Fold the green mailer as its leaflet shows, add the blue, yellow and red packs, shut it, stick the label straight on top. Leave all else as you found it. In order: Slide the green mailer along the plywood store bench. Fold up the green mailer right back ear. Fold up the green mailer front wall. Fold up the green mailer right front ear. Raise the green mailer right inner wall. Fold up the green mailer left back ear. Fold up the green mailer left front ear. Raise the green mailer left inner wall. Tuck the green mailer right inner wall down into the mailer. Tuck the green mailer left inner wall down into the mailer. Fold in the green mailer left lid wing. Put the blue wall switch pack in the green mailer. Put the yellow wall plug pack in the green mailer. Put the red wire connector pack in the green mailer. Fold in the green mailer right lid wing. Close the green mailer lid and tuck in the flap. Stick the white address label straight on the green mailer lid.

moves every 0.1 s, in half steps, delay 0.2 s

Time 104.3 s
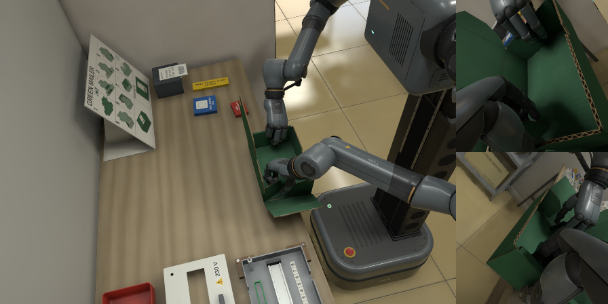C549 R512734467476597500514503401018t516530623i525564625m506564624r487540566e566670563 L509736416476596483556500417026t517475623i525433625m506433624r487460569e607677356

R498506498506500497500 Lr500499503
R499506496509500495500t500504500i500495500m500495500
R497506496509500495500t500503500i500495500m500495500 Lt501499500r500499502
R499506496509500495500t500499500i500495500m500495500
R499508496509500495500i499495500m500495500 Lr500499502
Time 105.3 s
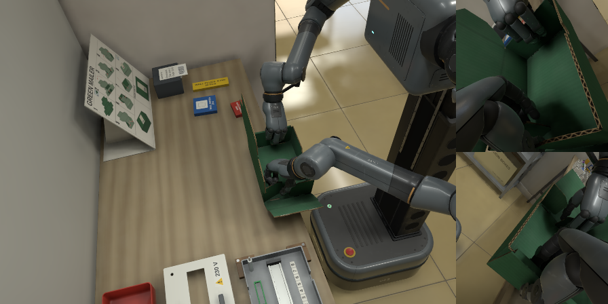C549 R512735466479597510515513402005t517533623i524554624m506555623r487541564e561672559 L509736415476596483556500417025t517474623i525433625m506433624r487459568e607677356

R501506504484500516500i499484493 Lr500501501
R499508506486500516500r500500497
R499508506486500516500m500485492r500501497 Lr500500501
R499508508486500516500
R499508508486498516500
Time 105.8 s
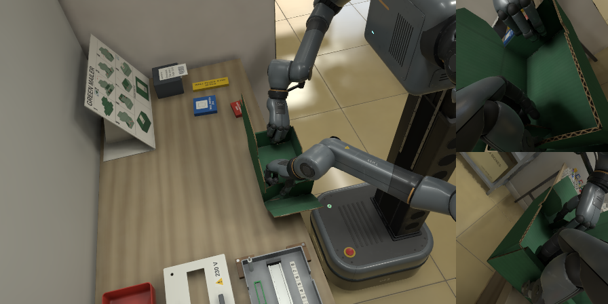C549 R512735467467594497514502401003t516536623i524555624m506556624r487541560e569671563 L509736415476596484556500417026t517475624i525433625m506433624r487460567e607677356

R499508508490498513500t506533484m500483490r500501498 Lt501500499
Lr500500502
Lt501500499
hold
hold
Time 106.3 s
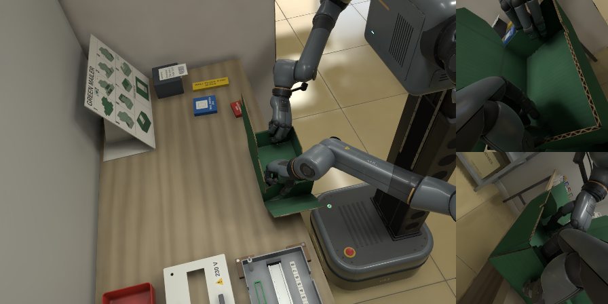C549 R512735467458590488515494401003t516537622i524556624m506557625r486543556e575670566 L509736415476596484556500417025t517475623i525433625m506433624r487460566e607677356

R496510503503500494500t506529486i499484493m500484490
R494514501506500489500t506523490i499487494m500487492
R494518501506500485500t505519493i499489496m500489494 Lt501500501
R494520501506500485500t505517494i499491496m500490495 Lr500499502
R496524501508500483500t504515495i499492497m500492496
R496528501508500483500t502514496i499493498m500493497
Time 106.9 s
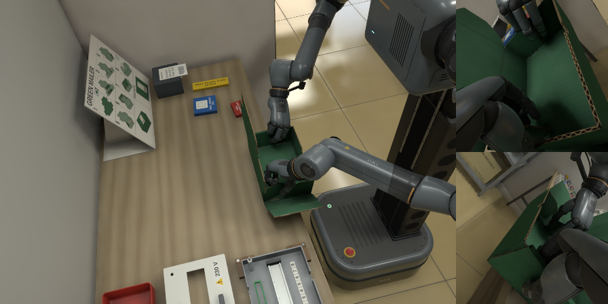C549 R512735467464593490515496401004t516536622i524555624m506556624r486543556e571669566 L509736415476596484556500417025t517475623i525433625m506433624r487460566e607677356

R496530501508500483500t502513496m500494498
R496530503506500483500i500495498m500495498 Lr500500502
R496530503506502487500t502514496 Lr500500502
R495530505503502490500t502514496 Lt501501500
Ri500496499m500497499
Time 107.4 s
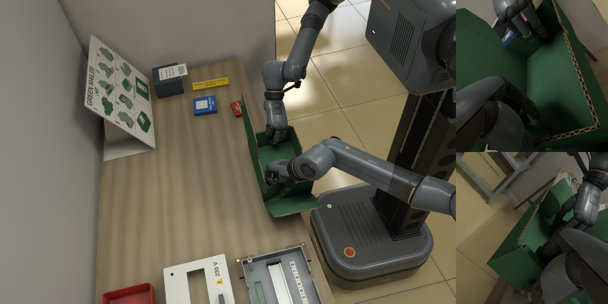C549 R512736466476597496515499401005t516533623i524554624m506554623r486543554e564669564 L509736415476596484556500417025t517474624i525433625m506433624r487460567e607677356

Rt503514496
hold
Lt501502500
R495528507t503517495i500495498m500495498r500500503
R495524507501500490500t504528489i499490495m500490495 L498508498
R493518509502498488500t506536483i499485493m500486493 L498506498
R493512509502498488500t506536483 L498504500r500500501
R491508509502500488500t506536482i499484493m500486492r500500502
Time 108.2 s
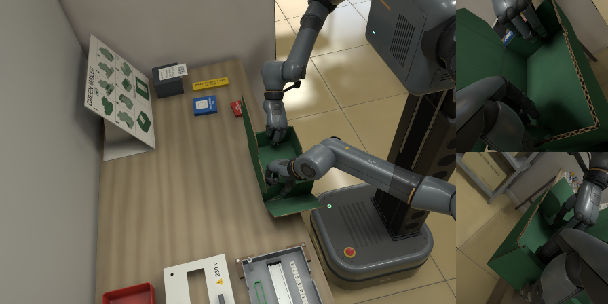C549 R512736466477597496515500401004t515533623i524554624m506554623r486543554e563669563 L510736415476596484556500417026t516475624i525433625m506433624r487460567e607677356

R487508506501500490500 L494502499500498498500
R479508505501498492500 L490502499t501500499
R478508501 L486502498500496498500
R476510499499498494500 L482502498t500499500
R476510499 L480502499500496500500
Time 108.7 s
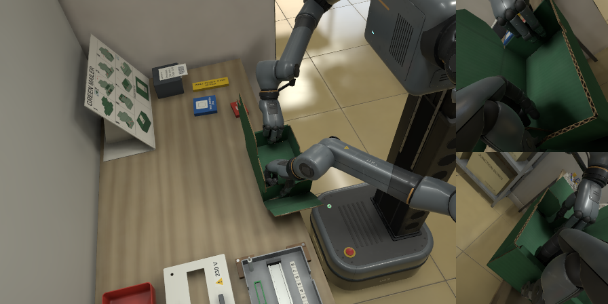C549 R509736468481598497518501402003t515534623i524554624m506554623r486543555e559667563 L509736415477596484557499418026t517476624i525433625m506433624r487460568e606677356

R478508501501498494500 L482502500500496500500r500500499
R486508502 L488502500
hold
hold
hold
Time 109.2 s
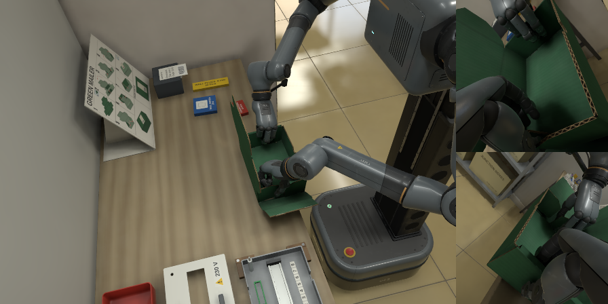C549 R504736467481598497521501402003t515534623i524554624m506554623r486543555e556666561 L505736415478596483559499419026t517475624i525433625m506433624r487460567e603678358

Lt500499500
hold
L500502500
L502502500
hold
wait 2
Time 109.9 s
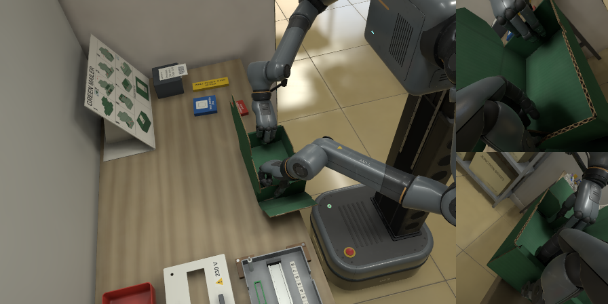C549 R504736467481598497521501402003t515534623i524553624m506554623r486543555e556666561 L505736415478596483559499419025t517474624i525433625m506433624r487460567e604678358

R496506501t503519493i499492496m500493496r500500501 L498498500t500507500i501494500m500494500
R494502501501500492500t500501500i500499500m500499500 L498496500t500511500i501492500m500492500
R492500501501500490500t500499500i500501500m500501500 L498494500t500511500
R492498501501498490500t500499500i500502500m500502500 L498492500t500505500
R494494499499498492500t500499500i500502500m500502500 L498492500t500499500
R494488499501498494500t500499499i500503500m500503500 L500488500t500497500
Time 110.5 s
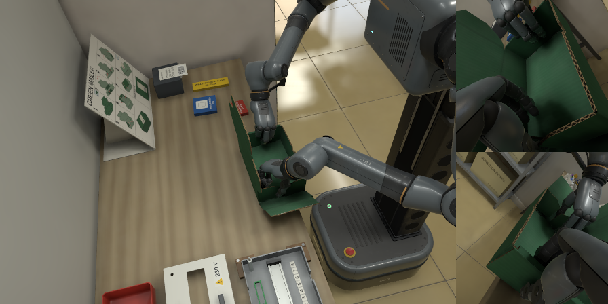C549 R503736468484599497521501402007t515531624i524554624m506555624r486543555e554666561 L505735415478596483559499419041t517483624i526426625m506426624r487460567e604678358

R492468497501500490500t501494499i501510500m500509500r500498503 L506470499505508495500
R489448494502500486500t501493499i501511500m500510500r500497506 L510450497510516487500
R485438492504500486500t501496501m500508501r500498508 L511440495510518483500t500499500
R486440486504500486500t501499501m500504501 L515440492513516481500
R494456465501504490500r500500505 L523434479514516482500
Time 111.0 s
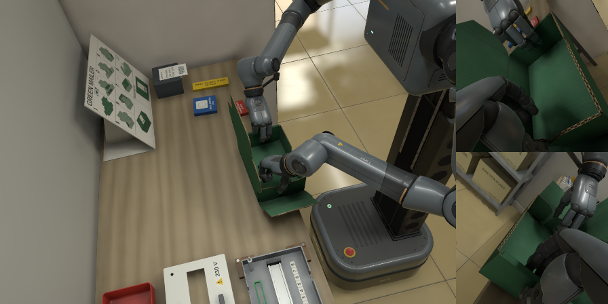C549 R502731467491600498522500402017t515528623i525561624m506562624r487542557e549664560 L506730415480597486556499417041t517482624i526425625m506425625r487460567e601674353

R506476442499508494500i500501500m500501500 L531432462518512484500e512444457
R515496431499510496500 L536442444518506488500
R517512432498510500500 L540460429515500490500
R512544455498508500500 L537476418513494494500
R505570480 L531490415508490499500
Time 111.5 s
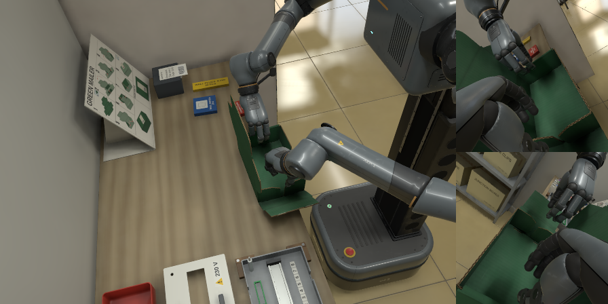C549 R501719458500600499518499402026t516525624i525568624m506568624r487540566e543664553 L512713410494600501544503410040t517482624i526425625m506425625r487460567e602659341

R503580496 L530500413506488501500
R500574500 L530504413504488501500
R502554500 L527508417504488501500
R502536500 L526516421504488503500
R500526500 L520530438502490502500
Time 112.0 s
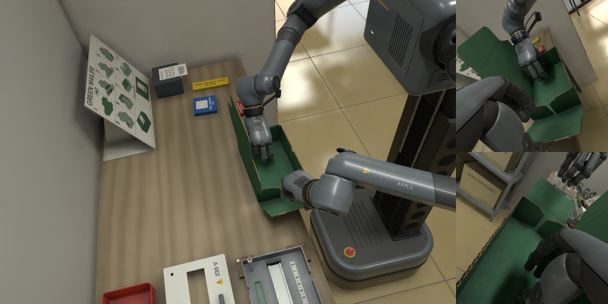C549 R503736450501600498514498401026t517525624i525568624m506568624r487540566e544671546 L522709385495599510552511415040t517482624i526425625m506425625r487460567e619645336

R500524502 L514540455500494500500
R502524502 L505530476500496498500
Rt500501500
R500524502t500501500
hold
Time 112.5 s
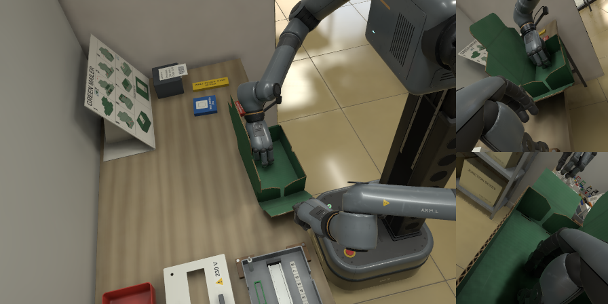C549 R503740450500600499514499401027t517525624i525568624m506568624r487540566e545673545 L527715371493599512558514420040t517482624i526425625m506425625r487460567e626645337

Rt499502500
hold
hold
Rt498502500 L494500497
hold
hold
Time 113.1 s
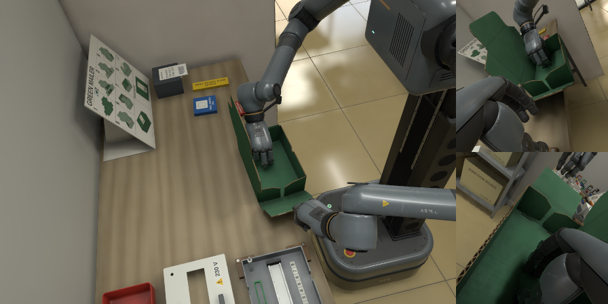C549 R503740450500600499514499401027t518525623i525568624m506568624r487540566e545673544 L527716371493599511558513420040t517482624i526425625m506425625r487460567e626645337

Rt498503500
hold
R502524502500500500500 L496516503t500498500i500501500m500501500
R502524502502500500500 L497542508500498502500t501490499i500505500m500505499r500500498
R500524500504500499500 L496550518t500497500i500501500m500501500r500500499
R500526500506500499500t498503501 L492538529t501490498i500505499m500505499r500500498
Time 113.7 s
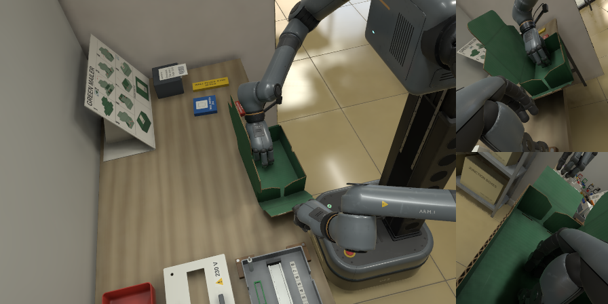C549 R503740450499600501513501401026t517525623i525568624m506568624r487540566e545673544 L527718371493599511558513420039t517481624i526425625m506426624r487460567e626645337

R500526502506500501500i500501501 L485516538500502500500t499504500i500499500m500499500r500500501
Rt499505500m500502501 L482494542502506502500
Ri500503502 L482478546504506503500
Rt499506499i500504502m500503501 L482470546504506503500m500498501
Ri500505502 L480470546504506503500
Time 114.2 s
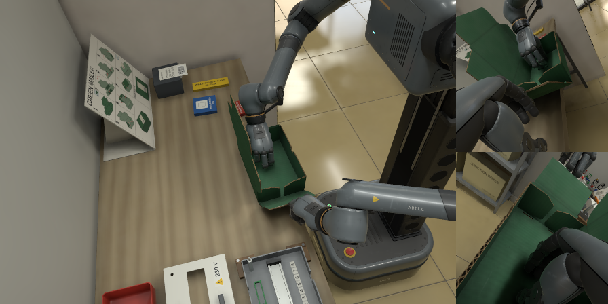C549 R503740449499600505513505401026t517523625i525565624m506567624r487540566e544673543 L525722380491599512556515419034t517478623i526427625m506428624r487460566e623651339

Rt500506498m500503501 L480472548506510503500
Ri501507502 L479478550506512503500
L479484552506514503500
R499526508504500499500t500498500i501509502m500503502 L477488553506516503500
Rt501496501 L477496553506518501500
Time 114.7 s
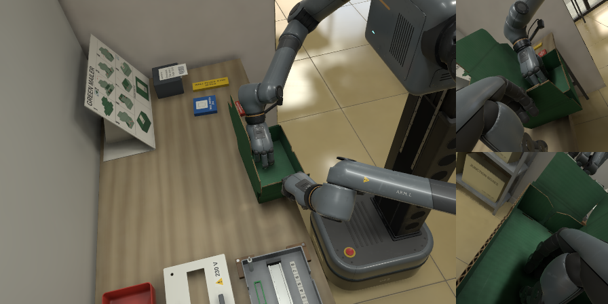C549 R503741449499600503513503401020t516530623i525564624m506567624r487540566e544673543 L521715394490598517549520415036t517480623i526427625m506427625r487460566e619654339

Ri501510502 L477504553506520501500
Ri501511502 L477512553502520500500
Rt500498500i501512502m500504502 L477522551500518500500
L479530550498516500500
Rt500497500i501513502 L485526538498510500500
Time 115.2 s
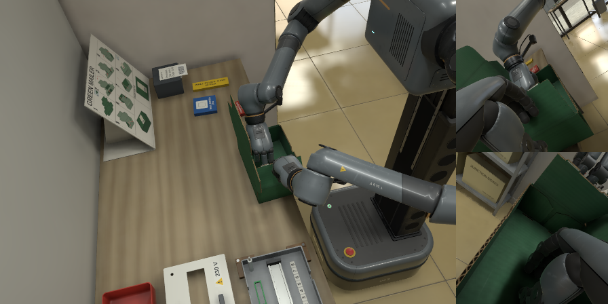C549 R503741449499600503514503401022t517527623i525564624m506567624r487540566e544673543 L516715408492597522533524409036t517480623i526427625m506428625r487460566e607661342

Ri501514503 L491514519498504498500
Lm500499500
Ri501514503 L496504499500500500500i500496501
Rt500501500i501515502m500503502
hold
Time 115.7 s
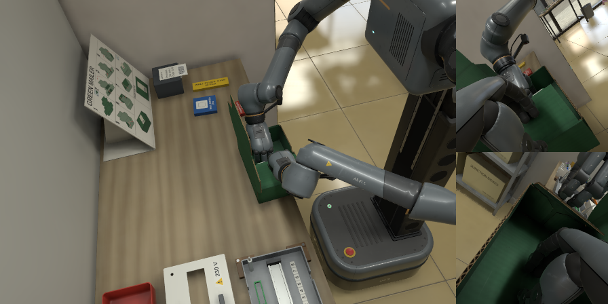C549 R503740449499600503514503401026t517525623i525565624m506568624r487540566e544673543 L514719415494597521527522406035t517480623i526429624m506427624r487460566e600666346

Ri501516502 Li500496501
Rm500503503
Ri501517503 L496514499498502500500i500496500
L496530501494504499500
L498538502490504501500
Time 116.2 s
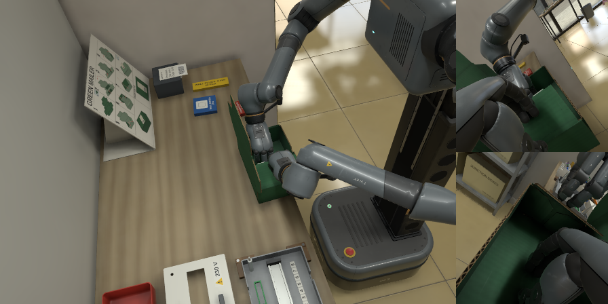C549 R503740449499600503514503401026t517526623i525567624m506568624r487540566e544673543 L514719415493597521527522406036t516480623i526427625m506427625r487460566e600666346

Ri501516502 L498540500488502502500
Ri501517502 L498532498i500501500m500501500
Rm500502502 Li500502500
L496506497498500500500
Li500502500
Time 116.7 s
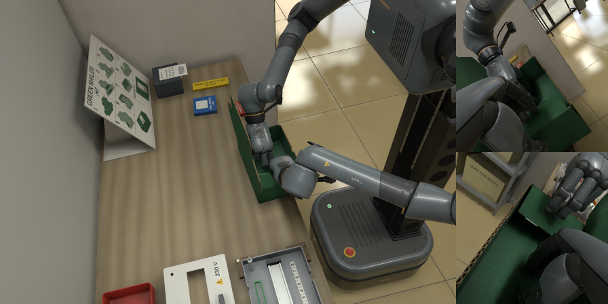C549 R503740449499600503514503401026t517526623i525567625m506569625r487540566e544673543 L514727415492599515525516405038t516480623i526425625m506427624r487460566e599667347

Rm500502501
Ri502517501 L496506497m500500501
L496512499492500501500t500496500i500505500
Rm500501501 L498522500481500504500m500499500
L498528500475500505500t500496500i500501500m500499500
L498528498471500504500t500497500i500498500
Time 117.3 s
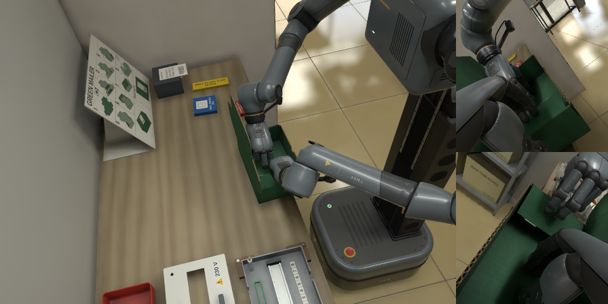C549 R503740449499600503514503401026t517526623i525568624m506569625r487540566e544673543 L514727415491599512525514404036t516479623i526428625m506427624r487460566e599668348

L499528496469500504500t500497500
L499526496469500504500t500501500i500502500m500501500
L499518496477500503500t501496499i500506499m500503499r500500499
Lr500500498
Rm500500501
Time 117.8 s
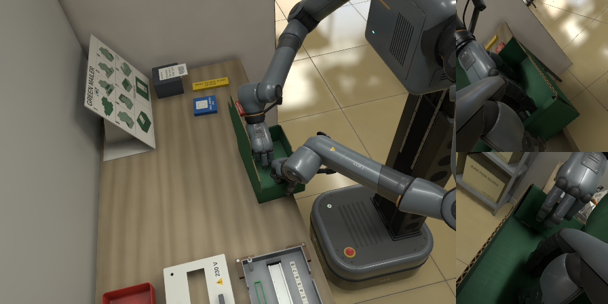C549 R503740449499600503514503401027t517526623i525568624m506569625r487540566e544673543 L514733414488599489525493403032t517474623i526426625m506426624r487460566e597670350

Lt500498500m500501500r500500498
Li500504500m500501500
L494504497t500499500
Ri501516502 L495504495t500499500i500505500m500501500
Lt500498500m500502500
Rm500499501 L497504494
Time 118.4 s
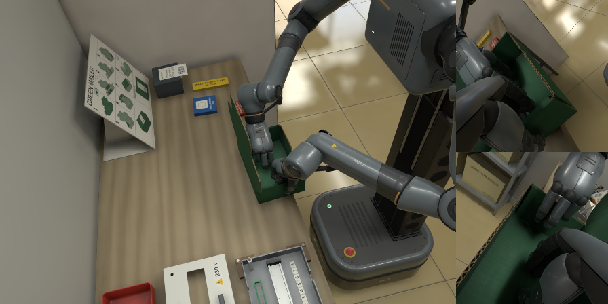C549 R503740449499600503514503401027t517526623i525568624m506569625r487540566e544673543 L515734414487598483525486404025t517471623i526430625m506429624r487460564e597670350

hold
L497504492
hold
L497504492
hold
Ri501516503m500498502 L497506490501500506500
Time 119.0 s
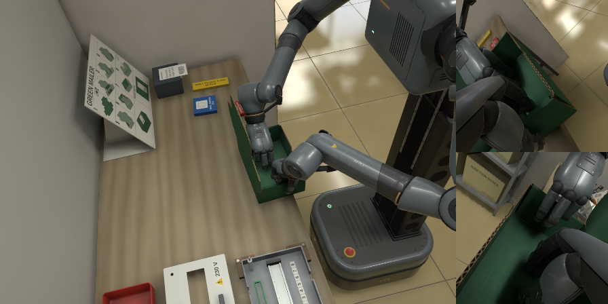C549 R503740449499600503514503401027t517526623i525568624m506569625r487540566e544673543 L515734414486598483525487404023t517469623i526430625m506430624r487460564e597670350

L500506488504500515500
L502504488508500519500
L500506488507500521500
Rm500498500 L499506490506500519500
Ri502517501 Li499506499
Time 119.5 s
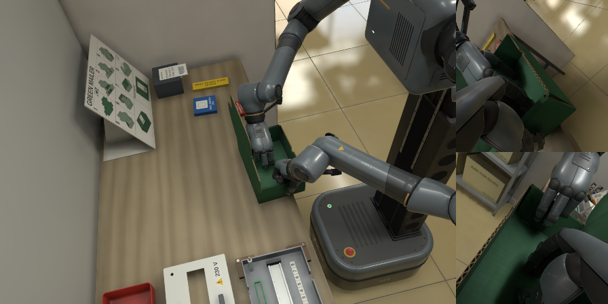C549 R503740449499600502514502401026t517526623i525568626m506569626r487540566e544673543 L515734413478596486526492404023t517469623i526429625m506430624r487460564e602670349

L495504491t500498499i499507498
Lt500497499i499508498m500503499r500500499
Rm500499500 Lt500496499
R496502497500500500500i502517501 L496502497500500500500t500497499i499509498m500504499
Lt500497499r500499499
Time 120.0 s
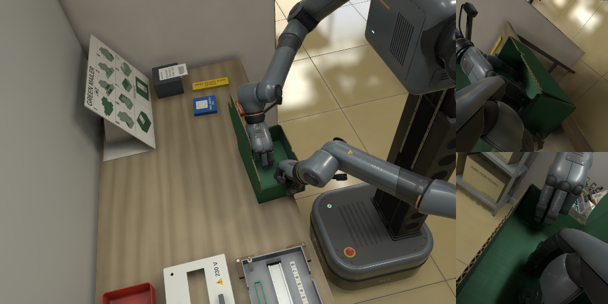C549 R503740449499600502514502401026t517526623i525568625m506568625r487540566e544673543 L515734413470595489526497404022t517467622i526428625m506430624r487460563e607669349

Ri501507500m500500499 Lt501493498i499508498m500504499
Ri499494499 Lt501491498i499507499
Ri499491499 Lt501490497i499508498r500500499
R500504502i499489499m500501500 Lt502489497i499509498m500504499
R501512508506502501500i499490499 L500502498501500504500t502488496i499510498m500505499
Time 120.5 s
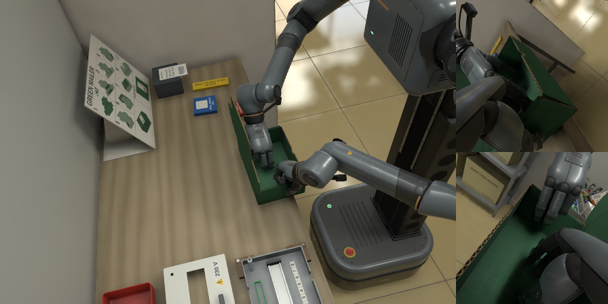C549 R502740448500600502514502401032t517526623i527581626m506567625r487540566e544673543 L515734412470595489526497404019t517467622i525431624m506433623r487459562e607669348

R504522513508502501500i499491498 L503504496504500513500t502487496r500500499
R504524515508502501500i499491498 L505504495506502519500t502486495i499511497m500506498
Ri499490498 L503504494506502519500t502485495i499512497m500507498
Ri499489499 L501504494504500513500t503485495i499514497m500508497
Ri499488499
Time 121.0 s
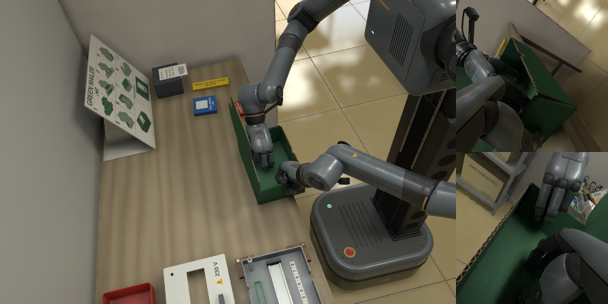C549 R503740448499600503513503401029t517526623i526574625m506568624r487540566e544673543 L515734412464593491526501404017t517466622i526431625m506433624r487459561e611669348

Ri499488499 Lt503484494i499515496m500510496r500499499
Ri499487498 L499502496
Ri499487498 Lt503482493i499516495
Ri499487498
R500524516i499488498 Lt504480492i499517495m500511496r500500499
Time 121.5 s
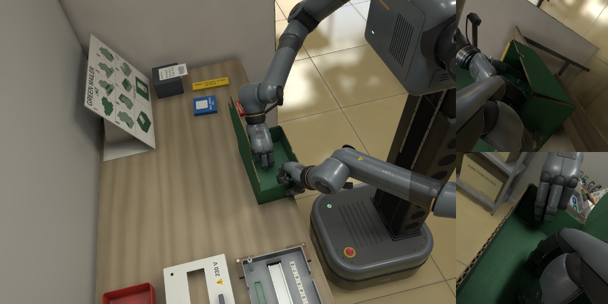C549 R503740448499600502512502401028t517526623i526571625m506568624r487540566e544673543 L515734412457590494525506403016t517464621i526431625m506433624r487458560e614668348

Ri499488498
Lt504479491i499518495m500512495r500500499
R500524516
Lt505477490i498519494m500513495r500500499
R500524516508498501500 Lt504479491i499518495m500512495
